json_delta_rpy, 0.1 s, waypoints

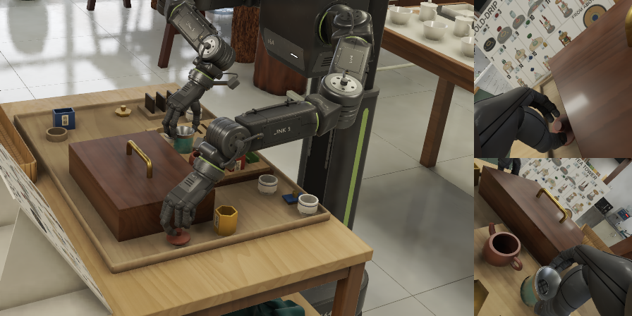R 500 155 877, 0 0 -100, 99 16 0, 50, tips 12 7 104, 20 70 106, 5 70 106, -8 35 47, -18 35 43. L 664 474 841, 0 0 -100, -99 -16 0, 24, tips 13 -21 105, 20 -58 105, 6 -58 105, -8 -34 56, -18 -33 51. Base. Camera 1219 1521 1614, -48 -75 -46, -86 50 9

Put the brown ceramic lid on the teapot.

{"right": {"position": {"x": 0.0, "y": 0.0, "z": 10.0}, "rotation": {"roll": 0.1, "pitch": -0.1, "yaw": 0.5}, "grip": 0.70, "thumb": {"thumb_x": 0.2, "thumb_y": -3.4, "thumb_z": 0.0}, "index": {"index_x": 0.0, "index_y": 4.4, "index_z": 0.0}, "middle": {"middle_x": 0.0, "middle_y": 4.4, "middle_z": 0.0}, "ring": {"ring_x": -0.3, "ring_y": -0.6, "ring_z": 0.6}, "little": {"little_x": 0.3, "little_y": 0.0, "little_z": 0.0}}, "left": {"position": {"x": 0.0, "y": 0.0, "z": -8.0}, "rotation": {"roll": 0.0, "pitch": -0.1, "yaw": 0.0}, "grip": 0.17, "thumb": {"thumb_x": 0.0, "thumb_y": -6.0, "thumb_z": 0.0}, "index": {"index_x": 0.0, "index_y": 4.2, "index_z": 0.0}, "middle": {"middle_x": 0.0, "middle_y": 3.0, "middle_z": 0.0}, "ring": {"ring_x": -0.1, "ring_y": 0.5, "ring_z": -1.2}, "little": {"little_x": 1.1, "little_y": 0.0, "little_z": -0.5}}, "base": {"forward": 0.4, "left": 0.4, "turn_left": 0.0}}
